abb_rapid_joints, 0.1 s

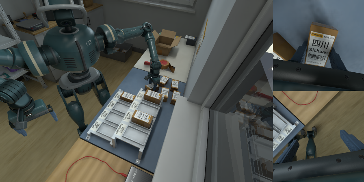R joints -24 126 27 119 -61 74 -140, 377 -298 1070, 0 0 -100, 0 -100 0, 110. L joints 74 94 -104 115 -103 62 -77, 296 451 828, 0 0 -100, -98 18 0, 55. Torso joints 411. Base. Camera 850 -178 1617, -53 45 -72, 60 80 5
T_ROB_R: MoveAbsJ [-24.1,126.2,27.1,118.6,-61.3,73.6,-139.6], vmax, fine, tool0;
T_ROB_R: g_MoveTo 110.0;
T_ROB_L: MoveAbsJ [73.7,93.7,-104.4,114.6,-102.8,62.0,-76.5], vmax, fine, tool0;
T_ROB_L: g_MoveTo 54.9;
Set_torso [411.2];
Set_base [0.0,0.0,0.0];

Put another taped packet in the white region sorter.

T_ROB_R: MoveAbsJ [-24.0,126.2,27.1,118.6,-61.3,73.6,-139.6], vmax, fine, tool0;
T_ROB_L: MoveAbsJ [76.3,96.2,-99.7,117.8,-100.0,68.9,-76.4], vmax, fine, tool0;
T_ROB_L: g_MoveTo 51.1;
Set_base [0.1,-0.3,0.0];
